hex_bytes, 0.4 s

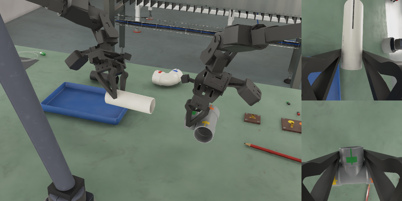R 121 445 713, -23 97 8, 32 0 95, 44. L -66 431 786, 27 76 -59, -34 -50 -80, 39. Camera 1376, 2 49 87, 100 -5 0

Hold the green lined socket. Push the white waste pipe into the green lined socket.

8A679B81D7AA8209097C392E7E79557637DA7D58F7
